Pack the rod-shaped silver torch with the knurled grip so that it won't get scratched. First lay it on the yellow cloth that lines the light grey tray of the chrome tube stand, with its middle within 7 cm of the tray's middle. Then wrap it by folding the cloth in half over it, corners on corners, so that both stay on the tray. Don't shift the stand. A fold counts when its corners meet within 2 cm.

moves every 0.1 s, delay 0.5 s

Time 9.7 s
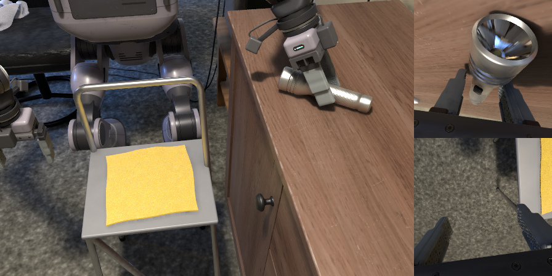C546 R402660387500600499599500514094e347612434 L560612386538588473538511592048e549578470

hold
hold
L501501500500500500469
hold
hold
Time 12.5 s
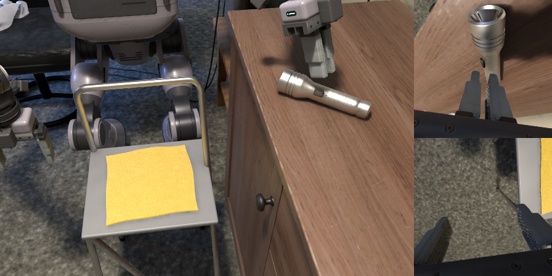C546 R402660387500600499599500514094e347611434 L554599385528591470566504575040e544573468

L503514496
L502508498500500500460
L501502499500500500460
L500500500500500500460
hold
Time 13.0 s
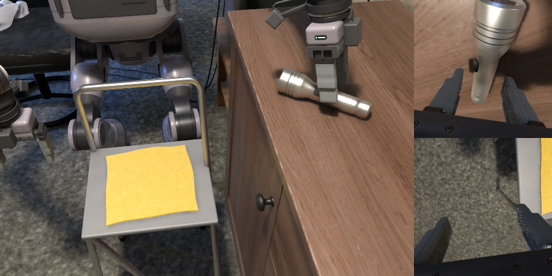C546 R402660387500600499599500514094e347611434 L560610383523595478549509587056e542578464

hold
L500500500500500500471
hold
hold
hold
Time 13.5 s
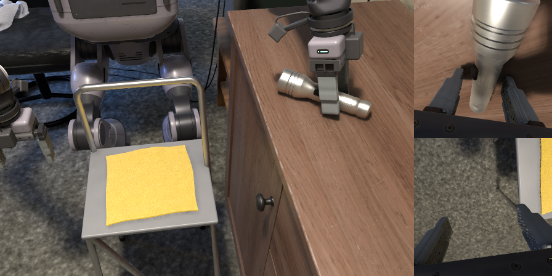C546 R402660387500600499599500514094e347611434 L561613382523595478549509587041e542579464

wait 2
L498490500499502498500
L496479499498505496500
L491472499497511493500e502485508
L486472499497518490500
L482477499497523487500
L480482499497525485500
L478489499498526483500
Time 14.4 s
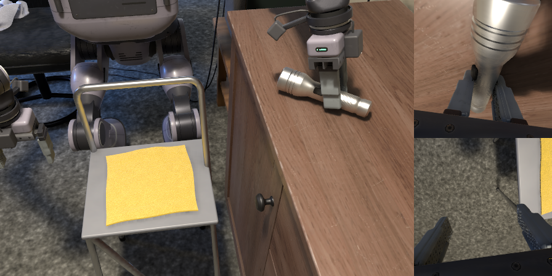C546 R402660387500600499599500514094e347612434 L560609382525594476552508585029e542577464

L478492499499526482500
L479496499501525481500e505495508
L478497500502524480500
L477499500503523480500
L478502500504523480500
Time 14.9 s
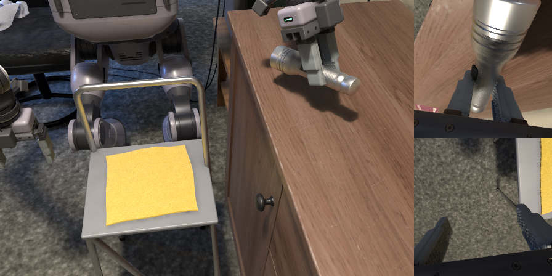C546 R402660387500600499599500514094e347611434 L551598381534585459582494556029e547573471

L478504501505522479500
L478505502506521478500
L477506502507521477500e494493498
L478507502509520477500
L477508502510520477500
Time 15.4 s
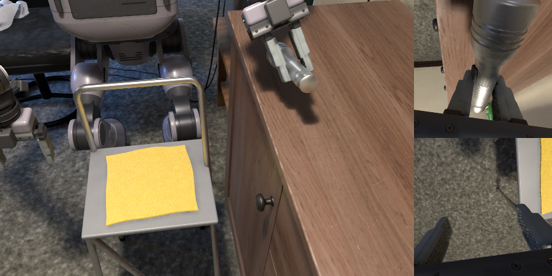C546 R402660387500600499599500514094e347611434 L539597380541573445590460515029e548571473

L477510503511519477500
L478512503511518477500
L478513504512518477500
L477514504514517477500e484493491
L477515505515516478500e482492491
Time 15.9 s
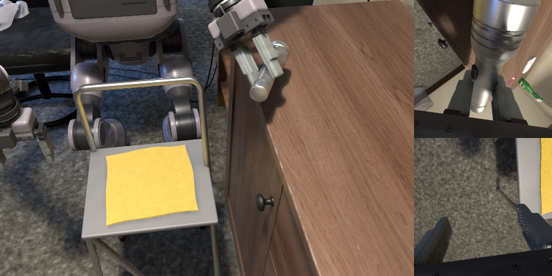C546 R402660387500600499599500514094e347611434 L527601381547563438564428475029e545568472

L477516506516517478500e481494490
L478518506517517479500e481496490
L478519506518516480500
L478520507519515481500
L478522508521515482500
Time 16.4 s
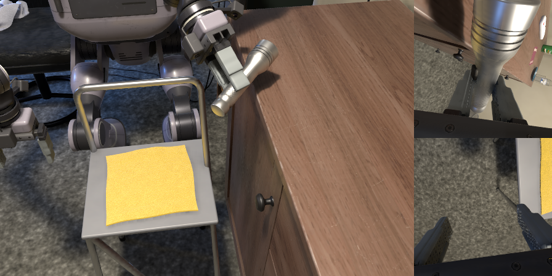C546 R402660387500600499599500514094e347611434 L515608382551558436518421442029e538566467

L479524509522516483500
L479526510523516485500
L479526510524515487500
L479528511525515488500
L479529511526515490500
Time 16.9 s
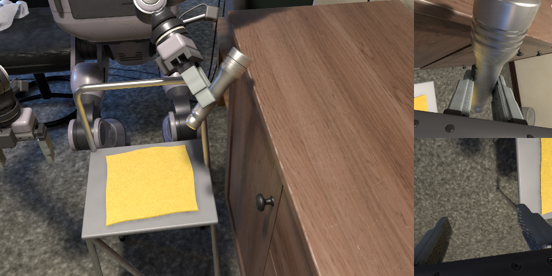C546 R402660387500600499599500514094e347611434 L503618386554561442472448420029e527565461

L480531512527514493500e481513489
L481533513527514495500e482516489
L483535514528513497500e485520490
L484536515528512500500e485525489
L484538516529511503500e486528490
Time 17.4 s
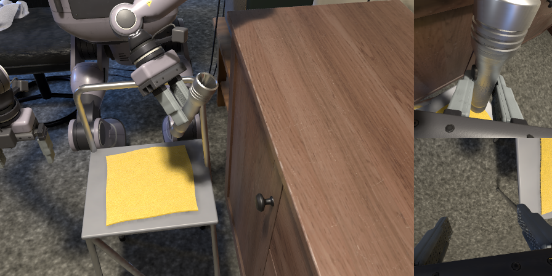C546 R402660387500600499599500514094e347611434 L492633391554572457441496419029e517570454

L485541516529510505500
L487545517529508507500
L488547517528506509500
L490550517526503510500
L492550516523501511500
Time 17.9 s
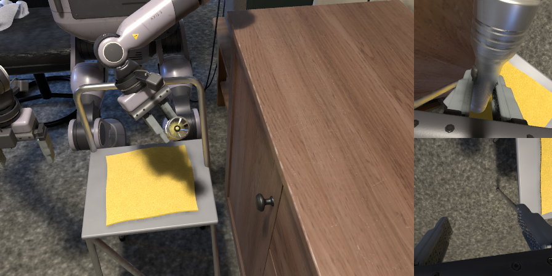C546 R402660387500600499599500514094e347612434 L482653398548587488424534444029e508582449

L495547513517499510500
L498539509510498507500
L500529505504498504500
L500521503500498503500
L500510500
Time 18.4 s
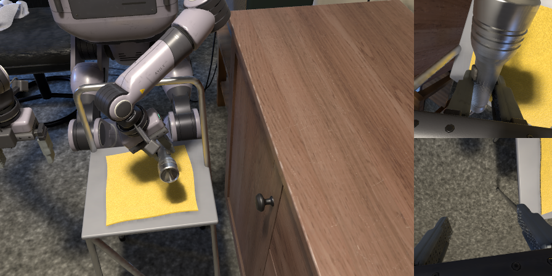C546 R402660387500600499599500514094e347612434 L476679408532590530413541471029e499606446

hold
L500502500500500500500
hold
L500500500
hold
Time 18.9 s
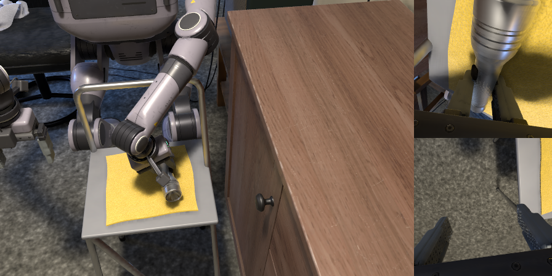C546 R402660387500600499599500514094e347611434 L476693411523589539411535472029e495617448

hold
hold
L500500500
hold
hold
hold
L500500500500500500513
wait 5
R500500500500500500494
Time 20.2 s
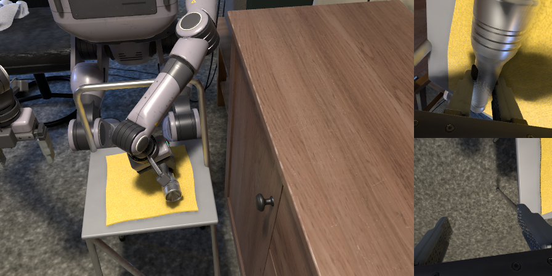C546 R402660387500600499599500514094e347612434 L476693411523589539411535472029e496617448

R502501500501505500500
R506503501501513500489
R511506502502523499500 L499497498
R514508503502530499494 L497490495
R515510503503535500500 L497477490
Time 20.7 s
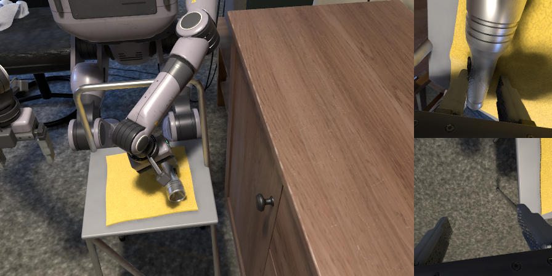C546 R402660387500600499599500514094e347612434 L476692411523589539411535472042e496617448

R517510503503537501495 L498463487499500499500
R517511503503539501500 L502452486497500500500
R517511503503539501494 L507447489496500500500
R517512503503539502500 L514445492494500501500e533460497
R518512503503538502495 L519446496493500503500e540458501
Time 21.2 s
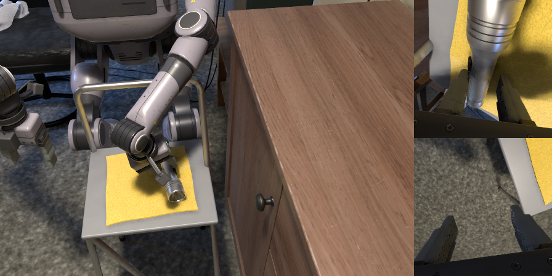C546 R407663388501600502597499478077e351614433 L475689409523589539411535472042e494615447

R518512504502538502500 L524448501492500505500e549460508
R518512504501539503494 L526449504491500506500e552465514
R518511504501539504500 L528450507491500507500e551469519
R518511504501539503495 L529452508490500508500e550472524
R518511504500539503500 L529453509490500509500e548476529
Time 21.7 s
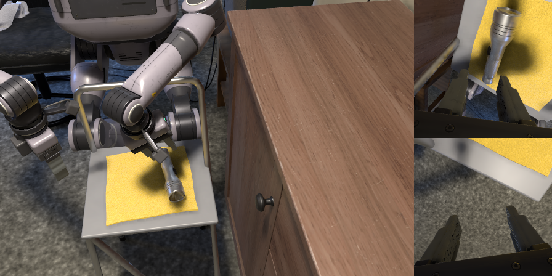C546 R416669390502600507559505419061e360618432 L479663403522592532410532470042e506597446

R518511504499539504500 L529454510490500509500
R519512505499539504500 L526459509491500508500
R518512505499539503500 L520467507493500506500
R518513505498539502500 L513479504496500503500
R518514505498539502500
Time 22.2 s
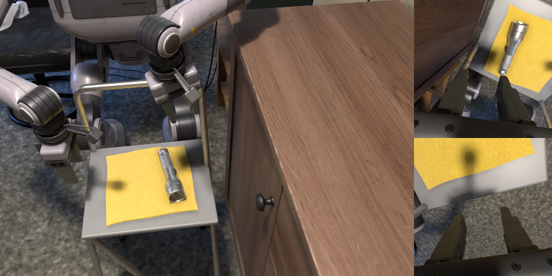C546 R425675392502600508492508401050e368622432 L493636406510599514407515465042e533580457

R518516504498538502500 L501499500
R517517504498536502500
R513519504498529502500 L500500500
R509520503498522501500
R505516502499514500500
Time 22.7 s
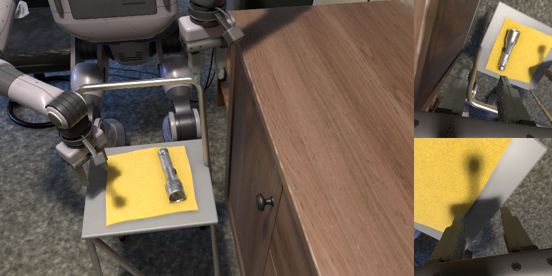C546 R435682395501600504428504431050e375627433 L503619410500600500407500465042e545576467

R502507501
hold
R500500500
hold
hold
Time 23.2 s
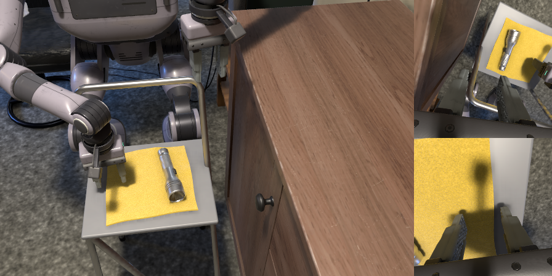C546 R442691397500600500402500478050e382632436 L503619410500600501407500465042e545576467

Re499490495
Re498481491
Re497476490
Re500475490
Re502477492
R501500500e504478494
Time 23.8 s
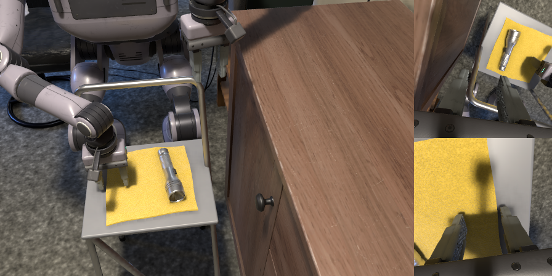C546 R443692397500600500402500480050e382631435 L503619410500600501407500464042e545576467

Re505478495
Re508477495
Re509477496
Re508478498
R500500501e509479499
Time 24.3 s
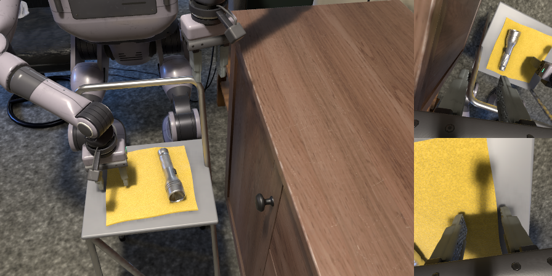C546 R442692397500600500402500480050e382618431 L503619410500600501407500464042e545576467

Re507485500
hold
hold
hold
hold
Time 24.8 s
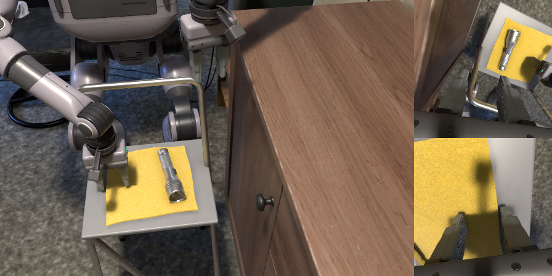C546 R442692397500600500402500480050e386606429 L504619410500600501407500464042e545576467

R499501500
R498509499500500501500
R496517499
R497516500
R497510500
R497508500
R497506500
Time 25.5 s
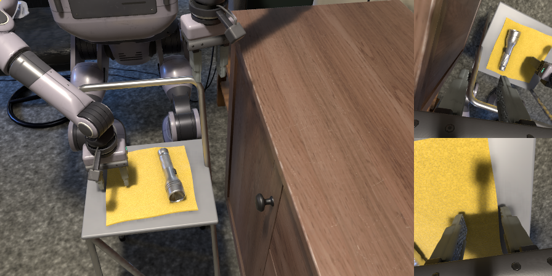C546 R442693397500600500402500480050e387606430 L503619410500600501407500464042e545576467

R497505500
hold
hold
R501505501500500502493
R505505502
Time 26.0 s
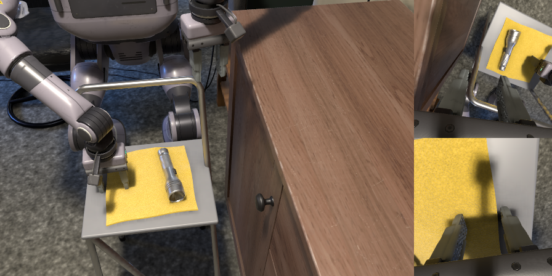C546 R442696396502600500402502480050e387607430 L503619410500600500407500464042e545576467

R508506503
R509506504
R508506504
R507506504
R505506503
R501506502500500502493
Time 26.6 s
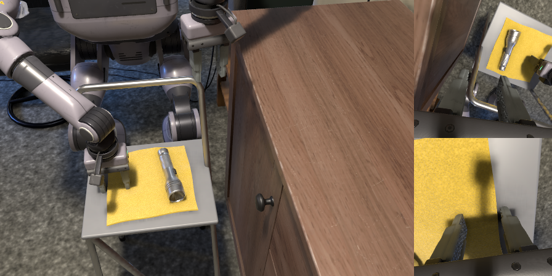C546 R444695396501600500402501480050e389608430 L503619410500600501407500464042e545576467

hold
R499506502500500501493
hold
R498506502501500502493
hold
